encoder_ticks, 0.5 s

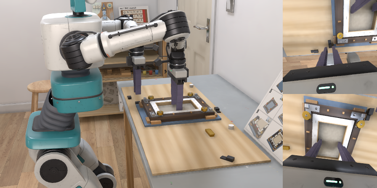R joints 106 15 -116 95 -76 67 76, 444 -41 824, 0 0 -100, 5 100 0, 70. L joints 87 36 -89 130 -92 91 95, 307 106 853, -1 0 -100, 1 -100 0, 21. Torso joints 296. Base. Camera 18 -1316 1350, 20 92 -33, 98 -22 -3
3249,2216,725,3123,1188,2814,2917,70,3037,2453,1037,3531,1004,3087,3133,21,296,0,0,2048

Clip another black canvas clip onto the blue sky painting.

3263,2231,784,3075,1214,2891,2621,34,3037,2453,1037,3530,1004,3088,3071,34,296,0,0,2048
